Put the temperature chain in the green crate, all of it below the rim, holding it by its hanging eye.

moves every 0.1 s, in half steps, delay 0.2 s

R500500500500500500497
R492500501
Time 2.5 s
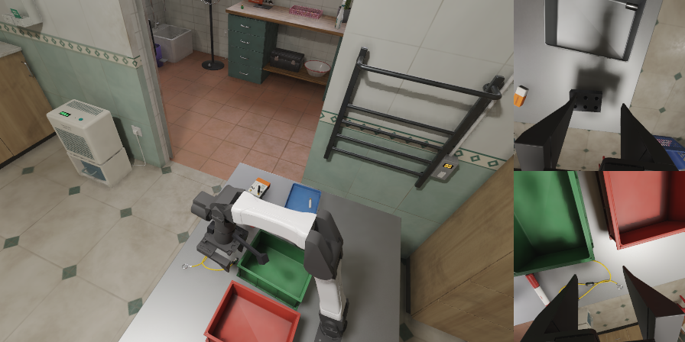C545 R498693341501600499454499411075 L431696210501600501455501411075

R479500505500498503492
R449502510503494507500
R412502517505490513491
R376510520507486517500
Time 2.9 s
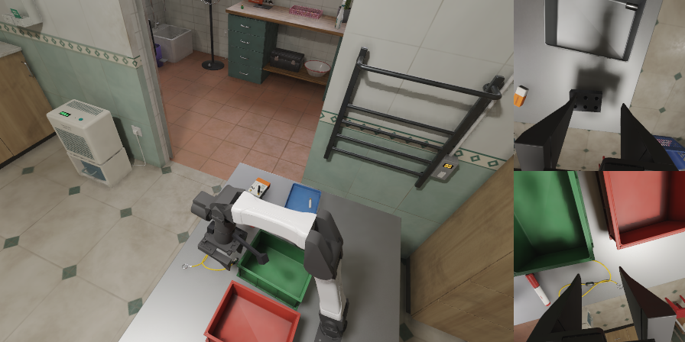C545 R496692342499600499454499411055 L431696210501600501455501411075

R350518519508482520490
R339534517510480524500
R338552516511478530495
R358574515512478528500
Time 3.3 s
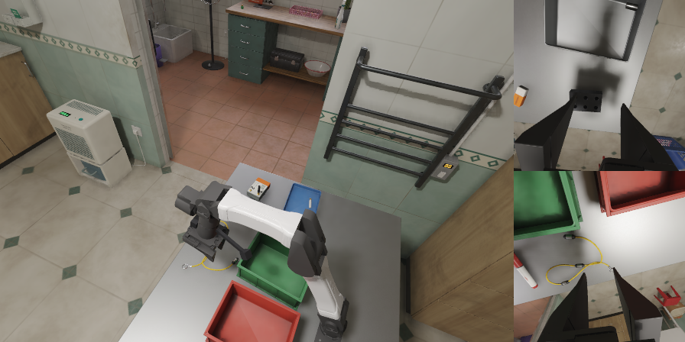C545 R478693345490599503459499409045 L431696210501600501455501411075

R376592513510478524500
R398598514508480520500
R418598516507482517500
R440592512
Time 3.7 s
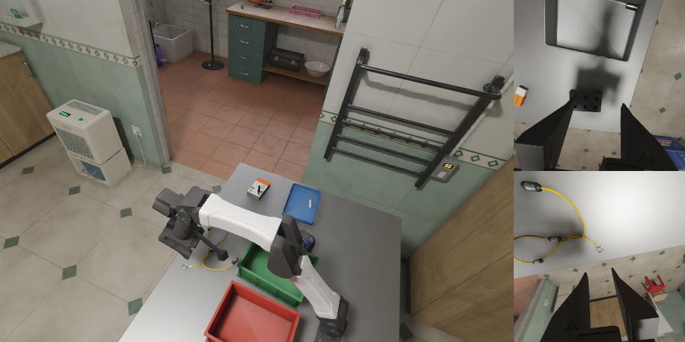C545 R462702347481598506467500406040 L431696210501600501455501411075

R466586503502488504500
R483576496498490499500
hold
R483530496
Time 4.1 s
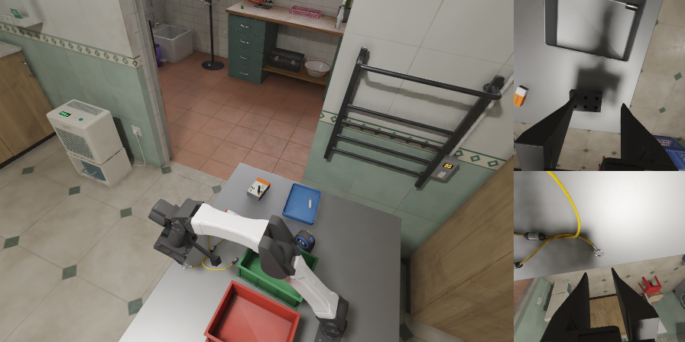C545 R457711349476597508470501405040 L431696210501600501455501411075

R486522495
hold
hold
R499524492498494496500
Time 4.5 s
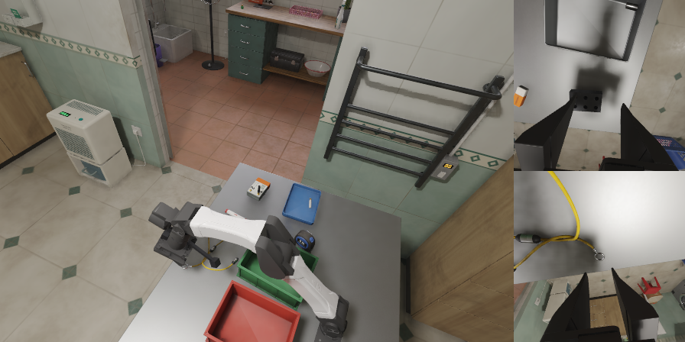C545 R455712349474596509471501404040 L431696210501600501455501411075

R505532489502492487500
R514544488506492475500
R516554487508490471500
R514558490508492474500
R517552493
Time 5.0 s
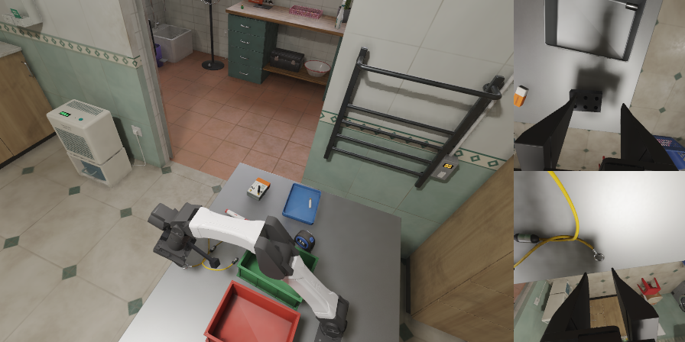C545 R455715349479597509472503404040 L431696210501600501455501411075

R517546497
R520548499501496484500
hold
R510536500
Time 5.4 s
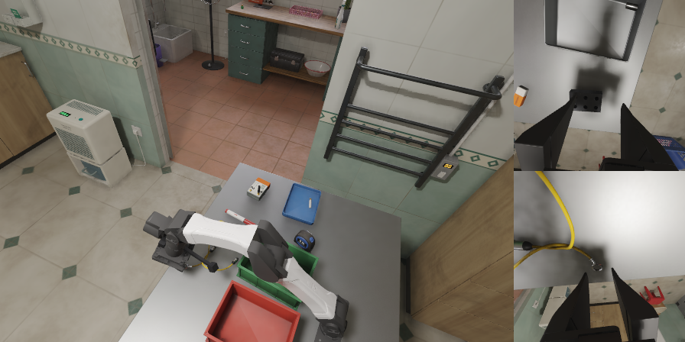C545 R456718348483598511474506404040 L431696210501600501455501411075

hold
hold
R510532500
R513538499500496493460
R513540499
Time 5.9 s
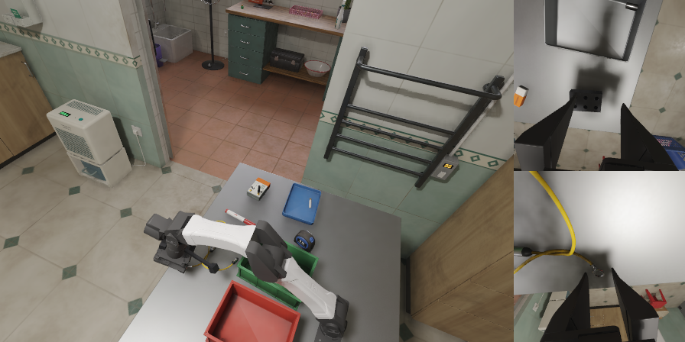C545 R456719348484598511474507404040 L431696210501600501455501411075

hold
hold
hold
hold
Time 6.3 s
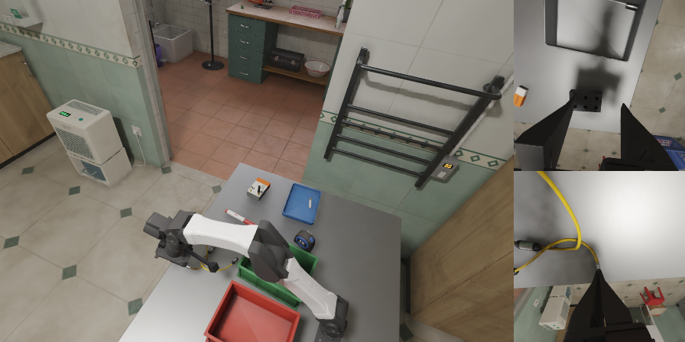C545 R456718348482598512474507404002 L431696210501600501455501411075

hold
hold
hold
R517554497
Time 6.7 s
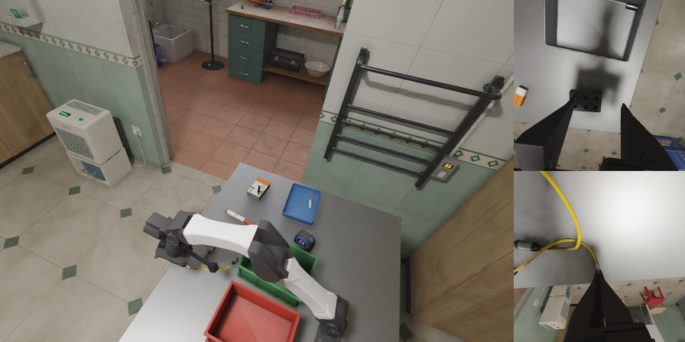C545 R456718348482598512474507404002 L431696210501600501455501411075

R515544496
R515532496498500489500
R517506497501502496500
R518474498503504502500
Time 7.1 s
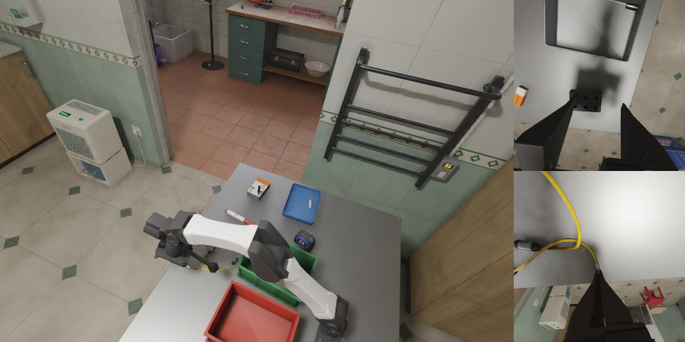C545 R455717348482597512474508404002 L431696210501600501455501411075

R523432502507510515500
R528390505509514526500
R532340510513522541500
R519294521520526563500
R516270533524532578500
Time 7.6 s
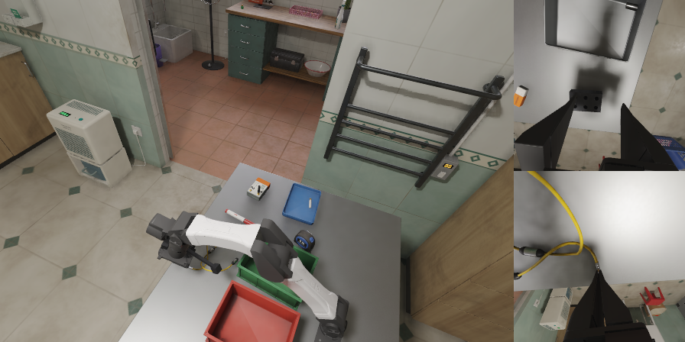C545 R459713347480597513473508404002 L431696210501600501455501411075

R524266536524534585500
R531278536522534584500
R532290535519534581500
R531296532517532580500
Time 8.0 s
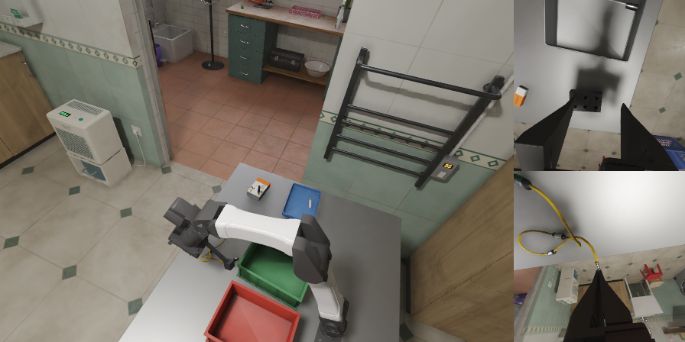C545 R465679350449582528458505409002 L431696210501600501455501411075

R531294532517530580500
R533288530516528582500
R538282526516526582500
R540278523516522585500
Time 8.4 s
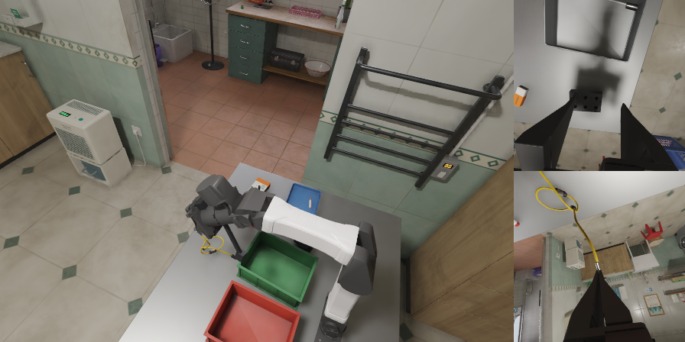C545 R470656352431561539449497414002 L431696210501600501455501411075

R545276517516520585500
R546274515517516588500
R546268511518512589500
R544258507521508593500
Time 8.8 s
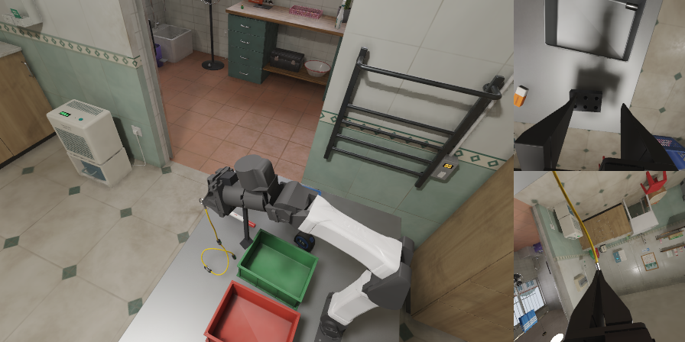C545 R476630355420532550443485419002 L431696210501600501455501411075

R540244502522504594500
R541234494525498596500
R545228488527494597500
R549230483530492597500
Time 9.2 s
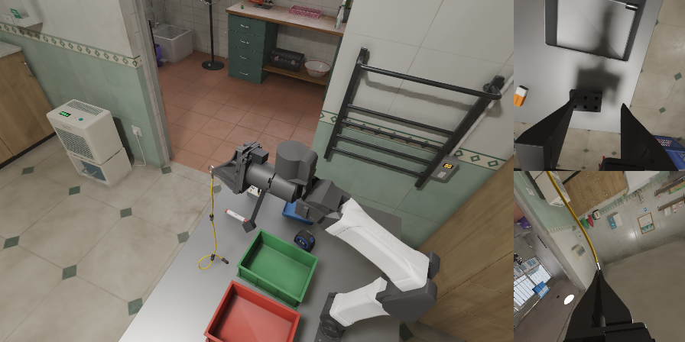C545 R481605358417501556446473421002 L431696210501600501455501411075

R550238477531490595500
R550250471532488591500
R551264472531488585500
R560294476530490575500
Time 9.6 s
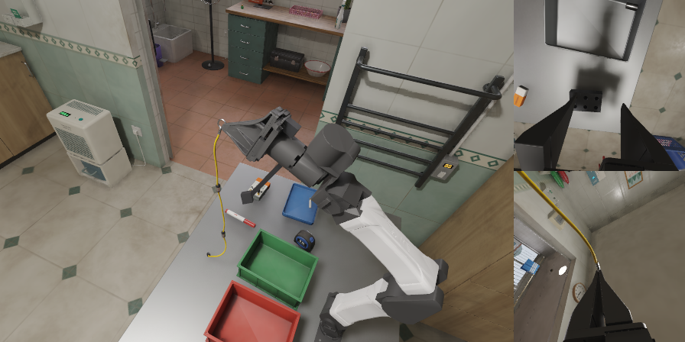C545 R487573357424463553458465416002 L431696210501600501455501411075

R577324478528492564500
R593360479525498552500
R603388479520502541500
R608416475515504530500
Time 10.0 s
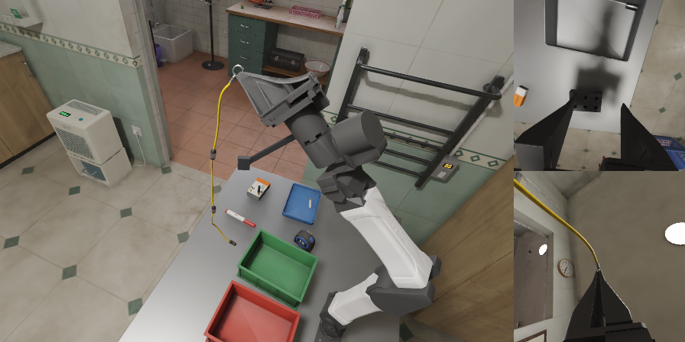C545 R493548355438436545471465411002 L431696210501600501455501411075

R607442473511508520500
R611458468508510513500
R615466461508514510500
R614476463504516508500
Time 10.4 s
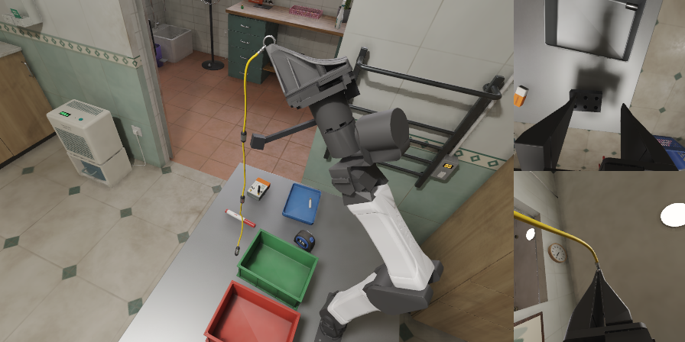C545 R505539356449427544470467411002 L431696210501600501455501411075

R603490472502518504500
R586504485498518499500
R569514495495518497500
R553518501493516495500
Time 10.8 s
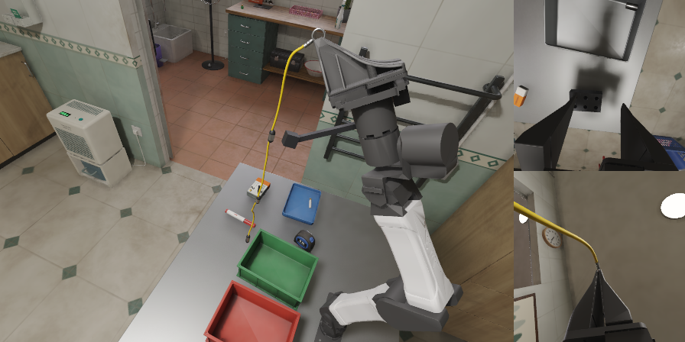C545 R524533349458421545463469412002 L431696210501600501455501411075

R542520503492512494500
R532516503493510495500
R523514502493506495500
hold
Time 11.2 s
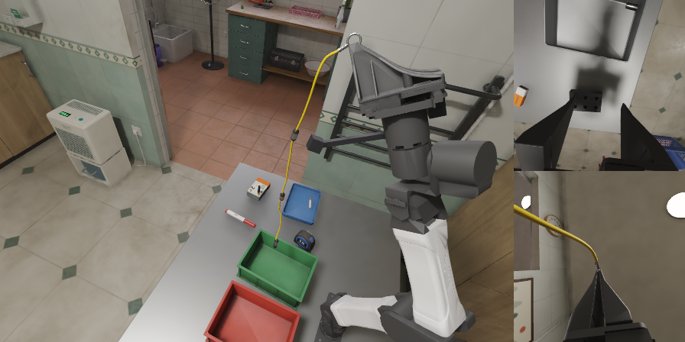C545 R534533348463421550453469417002 L431696210501600501455501411075

hold
R498510503
hold
hold
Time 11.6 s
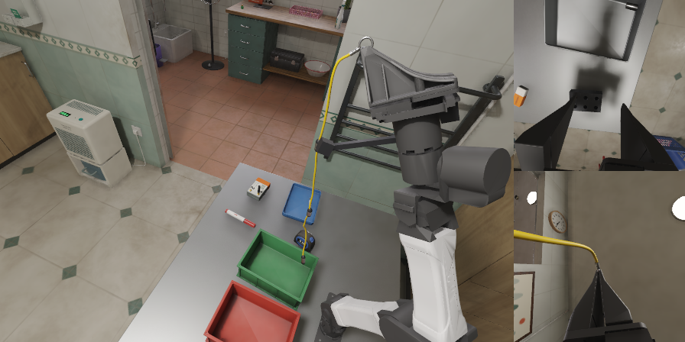C545 R536534348464422552451469419002 L431696210501600501455501411075

hold
hold
hold
hold
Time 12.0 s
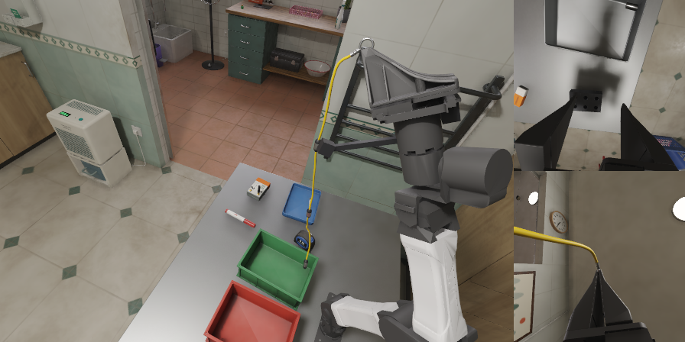C545 R536534348463423552451468419002 L431696210501600501455501411075

hold
hold
hold
hold
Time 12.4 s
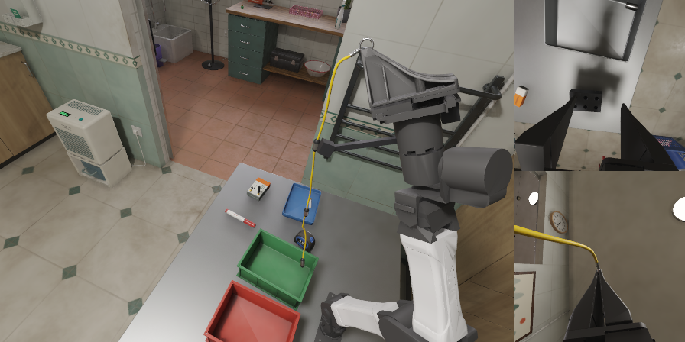C545 R536534348463423552451468419002 L431696210501600501455501411075

hold
hold
hold
hold
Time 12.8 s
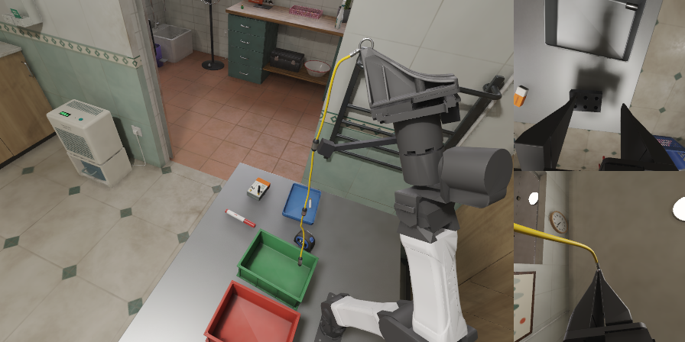C545 R536534348463423552451468419002 L431696210501600501455501411075

hold
hold
hold
hold
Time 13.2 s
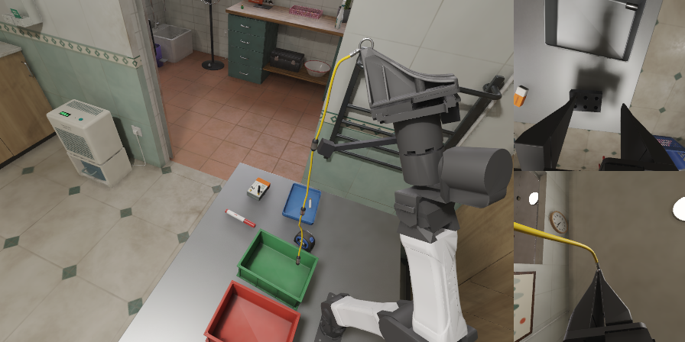C545 R536534348463423552451468419002 L431696210501600501455501411075

hold
hold
hold
hold
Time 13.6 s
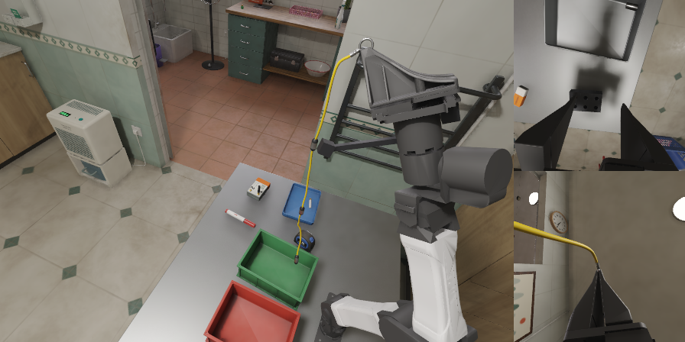C545 R536534348463423552451468419002 L431696210501600501455501411075

hold
hold
hold
hold
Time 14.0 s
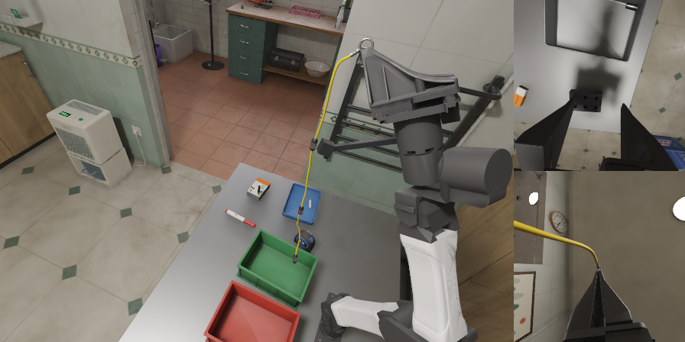C545 R536534348463423552451468419002 L431696210501600501455501411075

hold
hold
hold
hold
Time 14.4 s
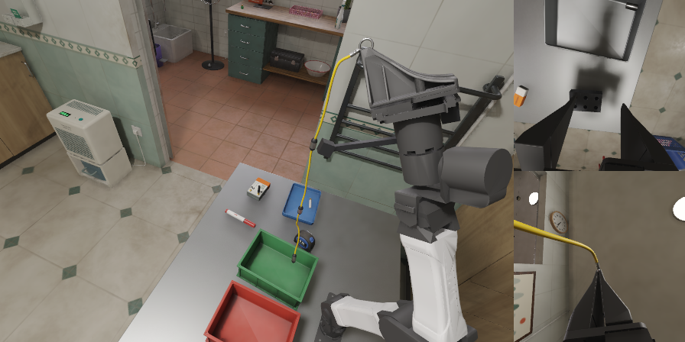C545 R536534348463423552451468419002 L431696210501600501455501411075

hold
hold
hold
hold
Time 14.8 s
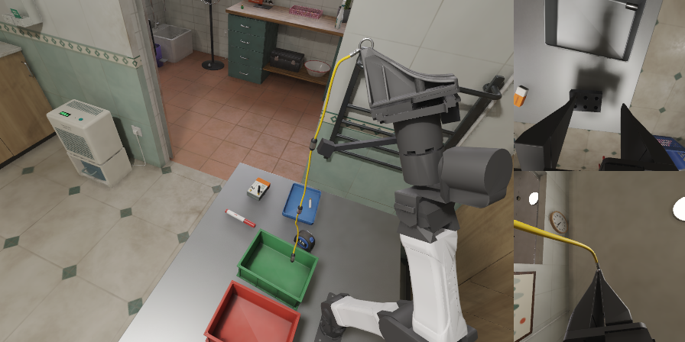C545 R536534348463423552451468419002 L431696210501600501455501411075

hold
hold
hold
hold
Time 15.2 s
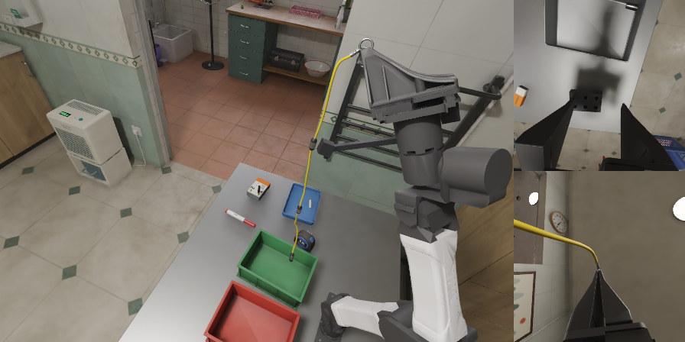C545 R536534348463423552451468419002 L431696210501600501455501411075

hold
hold
hold
hold
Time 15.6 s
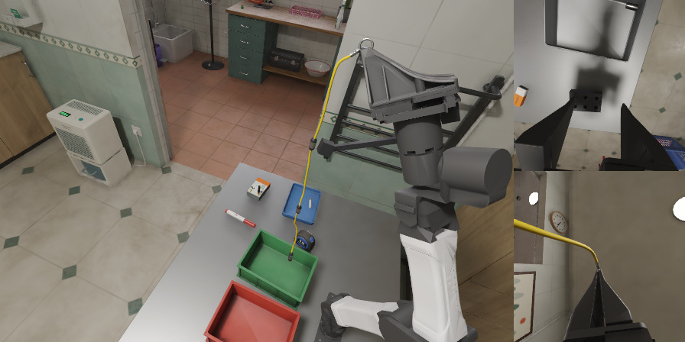C545 R536534348463423552451468419002 L431696210501600501455501411075

hold
hold
hold
hold
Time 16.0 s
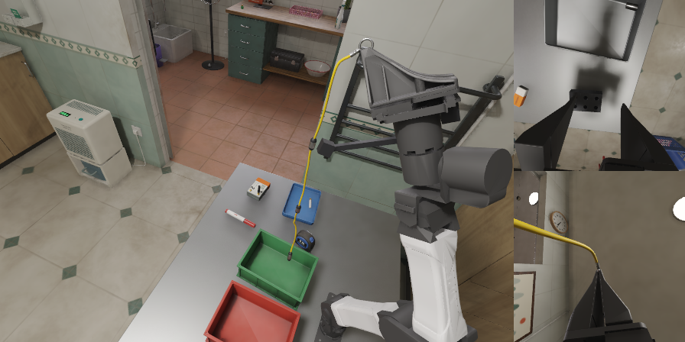C545 R536534348463423552451468419002 L431696210501600501455501411075

hold
hold
hold
R494512508497498498500
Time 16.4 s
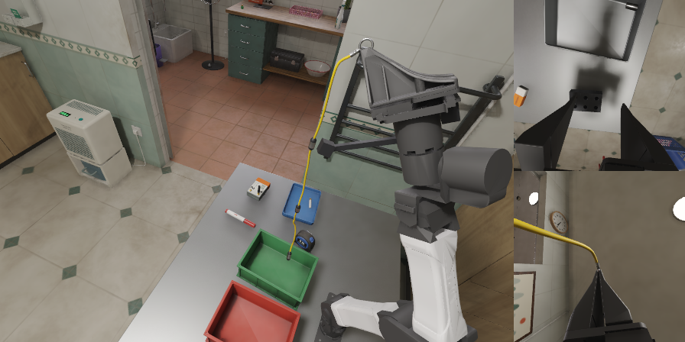C545 R536534348463423552451468419002 L431696210501600501455501411075

R489522516493498495500
R482542526487498491500
R475566532481500485500
R470596535473500476500
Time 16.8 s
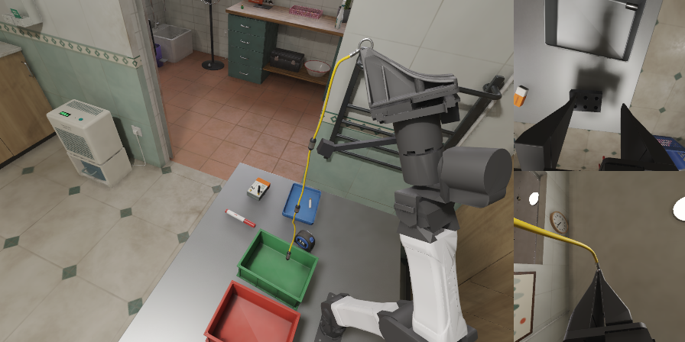C545 R536535349463424553451468419002 L431696210501600501455501411075

R461626541464500468500
R459652545460502460500
R456670542456500455500
R455682547454500451500
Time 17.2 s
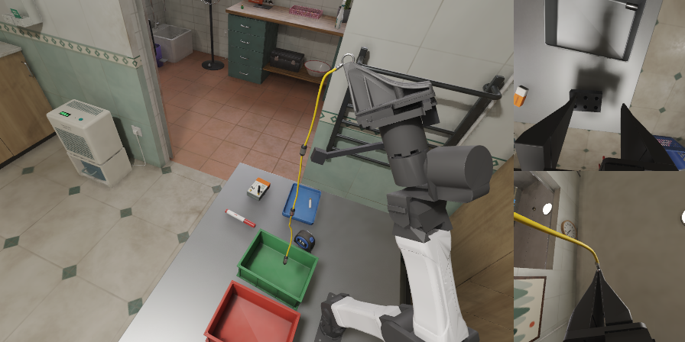C545 R533546354458433562448462423002 L431696210501600501455501411075

R456690552451500448500
R458692546450500446500
R461692538449498444500
R463696532449496444500
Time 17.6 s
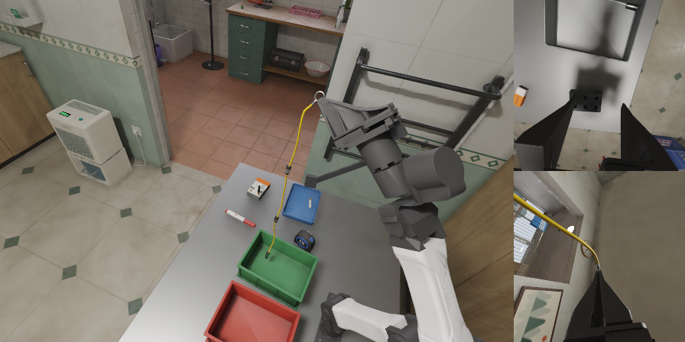C545 R528568361449455573441457432002 L431696210501600501455501411075

R465700529447496443500
R467706526447496443500
R467710523447496443500
R472712522448496442500
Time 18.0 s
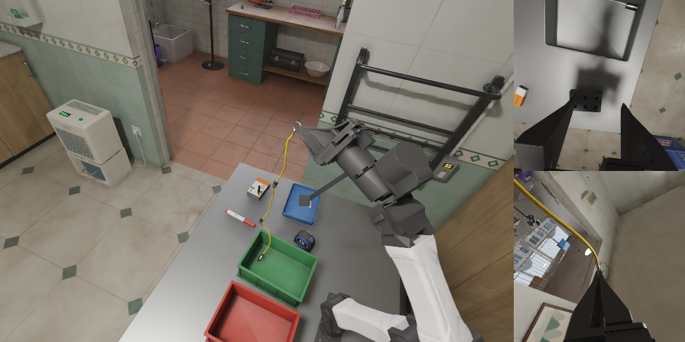C545 R523590366442484580432455441002 L431696210501600501455501411075

R481710521448498442500
R491708516449498440500
R496704509450498443500
R499702502450496443500
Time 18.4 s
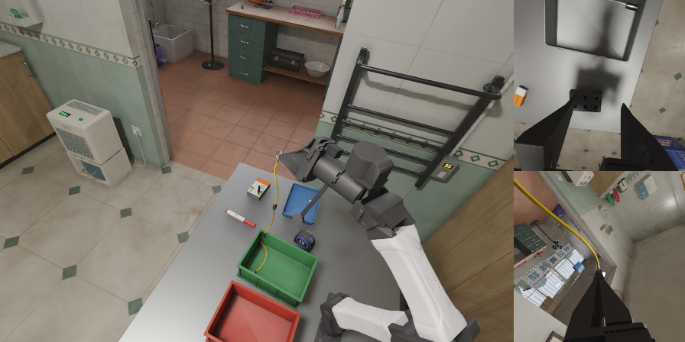C545 R518616369439516578425458449002 L431696210501600501455501411075

R503700495450494443500
R511700478450492443500
R523700460449492444500
R541700431449490444500
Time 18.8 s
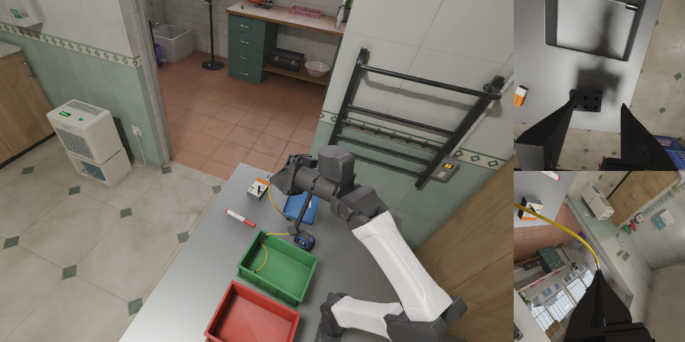C545 R517640370444545570417465456002 L431696210501600501455501411075

R559698409449488444500
R567692393451486444500
R570684386451482444500
R568676389454480448500
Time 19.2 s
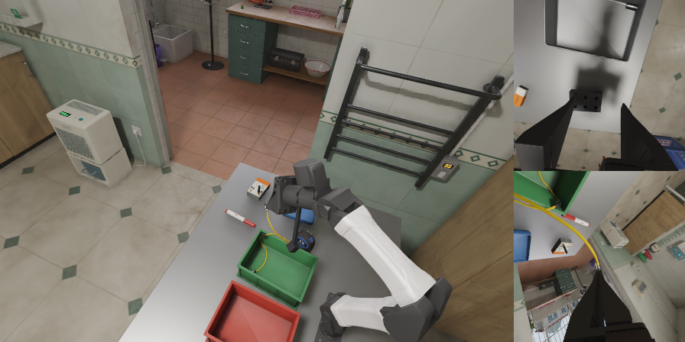C545 R520667363455572553412474460002 L431696210501600501455501411075

R563664403457480450500
R554656430459482454500
R542646454462484456500
R529628476468488463500
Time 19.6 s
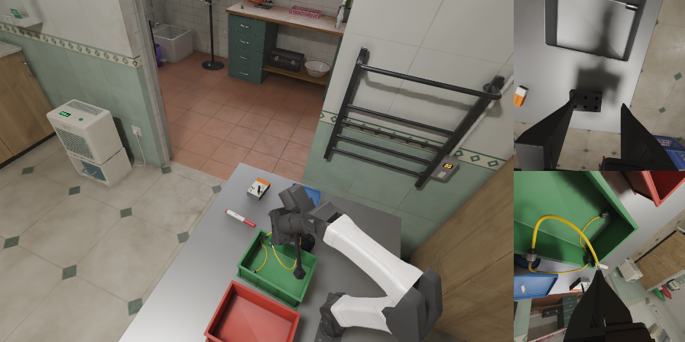C545 R529694348472592529411486457002 L431696210501600501455501411075

R516604491476488471500
R504574501487490481500
R498550506
R498532506500492493500
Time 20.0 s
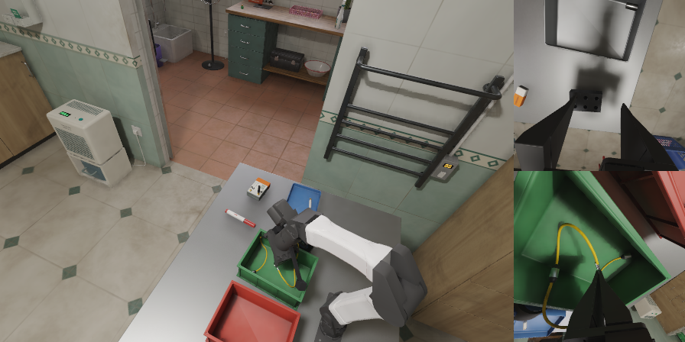C545 R533711344488599511411494456002 L431696210501600501455501411075

R499522504501494496500
hold
hold
hold
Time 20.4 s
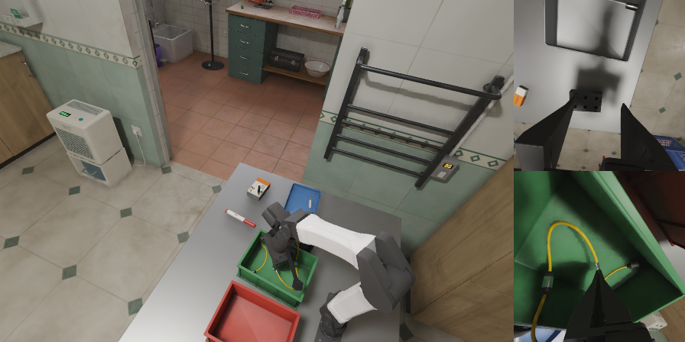C545 R532713344489599510411495455002 L431696210501600501455501411075

R503500500503496500500
R503486500506494502500
R503462500511494505500
R503432500516494511500
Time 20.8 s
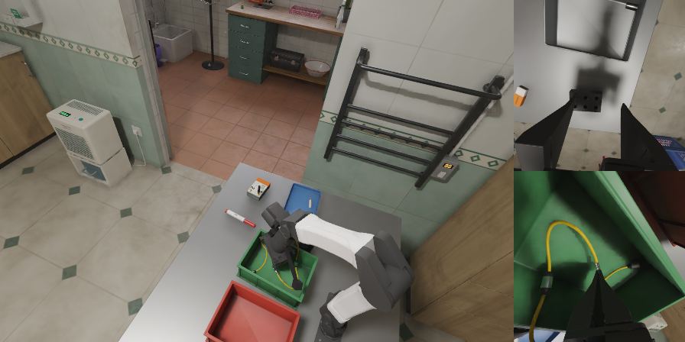C545 R532714344489599510411495455002 L431696210501600501455501411075

R502392497523494519500
R500356497530492523500
R496330495534492529500
R498316489534492531500
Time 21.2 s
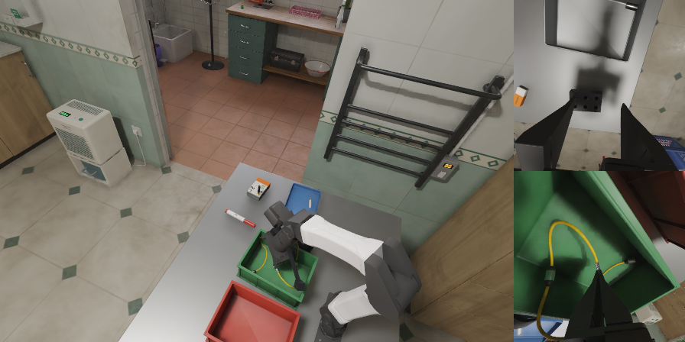C545 R532707344484597516412493454002 L431696210501600501455501411075

R505314482531492529500
R514318473528492527500
R519324469528490527500
R522330464526490526500
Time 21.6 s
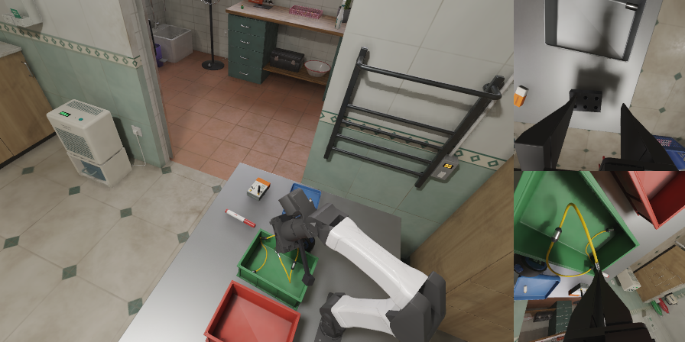C545 R530681345467588535414488450002 L431696210501600501455501411075

R522340464525490527500
R521350466523490523500
R516370470518492520500
R514394473513492516500
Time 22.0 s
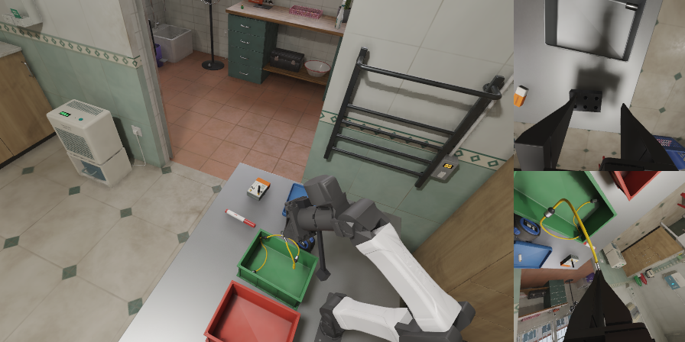C545 R531652343452573549418483445002 L431696210501600501455501411075

R512426476508494510500
R509454480504494505500
R509476484
R506490487
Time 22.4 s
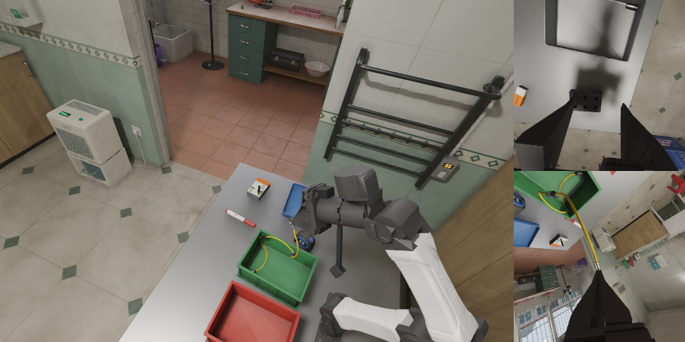C545 R532638341445564554421480443002 L431696210501600501455501411075

hold
hold
hold
R500504493497496498500
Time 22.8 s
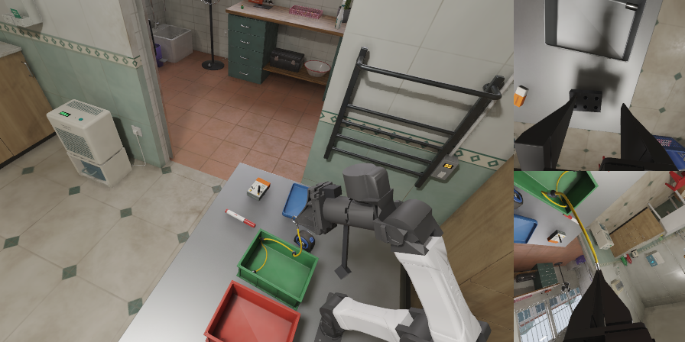C545 R533637340445564554421480442002 L431696210501600501455501411075

R500512490495496497500
R499532492493496493500
R499558494488498486500
R498594499482498480500
